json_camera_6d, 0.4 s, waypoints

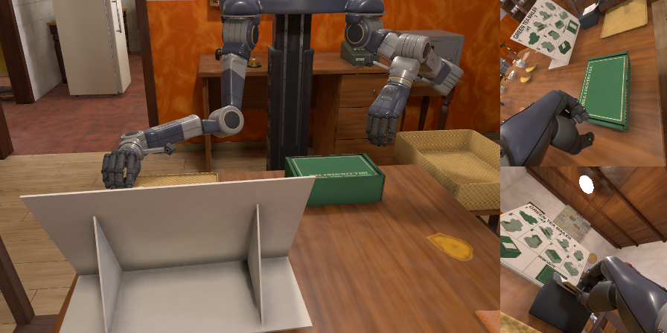R -286 53 960, 8 85 -53, 5 -53 -85, 0, tips 15 42 124, 22 53 126, 4 53 126, -12 51 122, -27 50 109. L 339 -77 1089, 10 85 52, 69 -43 58, 24, tips 15 -27 124, 21 -66 126, 4 -66 125, -12 -67 122, -27 -69 109. Base. Camera 1304, 0 -90 -43
{"right": {"position": [-0.286, 0.053, 0.960], "rotation": [0.995, -0.040, 0.089, 0.054, -0.530, -0.846], "gripper": 0.000, "thumb": [0.015, 0.042, 0.124], "index": [0.022, 0.053, 0.126], "middle": [0.004, 0.053, 0.126], "ring": [-0.012, 0.051, 0.122], "little": [-0.027, 0.050, 0.109]}, "left": {"position": [0.339, -0.077, 1.089], "rotation": [-0.720, -0.297, 0.628, 0.687, -0.432, 0.584], "gripper": 0.024, "thumb": [0.015, -0.027, 0.124], "index": [0.021, -0.066, 0.126], "middle": [0.004, -0.066, 0.125], "ring": [-0.012, -0.067, 0.122], "little": [-0.027, -0.069, 0.109]}, "base": [0.000, 0.000, 0.000]}

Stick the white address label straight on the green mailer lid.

{"right": {"position": [-0.290, 0.007, 0.975], "rotation": [0.995, -0.043, 0.087, 0.051, -0.528, -0.848], "gripper": 0.000, "thumb": [0.017, 0.059, 0.116], "index": [0.020, 0.041, 0.121], "middle": [0.005, 0.047, 0.123], "ring": [-0.012, 0.047, 0.120], "little": [-0.027, 0.050, 0.109]}, "left": {"position": [0.340, -0.078, 1.089], "rotation": [-0.720, -0.296, 0.628, 0.687, -0.431, 0.585], "gripper": 0.024, "thumb": [0.015, -0.027, 0.124], "index": [0.021, -0.066, 0.126], "middle": [0.004, -0.066, 0.125], "ring": [-0.012, -0.067, 0.122], "little": [-0.027, -0.069, 0.109]}, "base": [0.000, 0.000, 0.000]}
